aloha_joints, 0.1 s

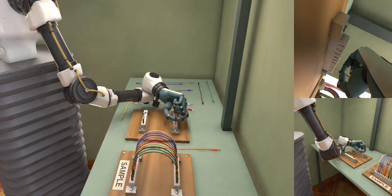R joints 4 22 73 -53 -92 24, 289 -567 50, -73 -62 -30, 65 -76 0, 0, tips 18 38 107, 19 52 108, 7 45 63, -10 43 56, -22 42 51. Torso joints 366. Base. Camera -320 -1043 513, 63 65 -44, 72 -70 -1
[0.073, 0.389, 1.279, -0.918, -1.600, 0.422, 0.00, 0.018, 0.038, 0.107, 0.019, 0.052, 0.108, 0.007, 0.045, 0.063, -0.010, 0.043, 0.056, -0.022, 0.042, 0.051, 0.366, 0.000, 0.000, 0.000]

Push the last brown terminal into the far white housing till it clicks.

[0.075, 0.387, 1.274, -0.923, -1.599, 0.422, 0.01, 0.020, 0.049, 0.101, 0.022, 0.040, 0.100, 0.006, 0.045, 0.064, -0.011, 0.043, 0.056, -0.021, 0.041, 0.052, 0.366, 0.000, 0.000, 0.000]
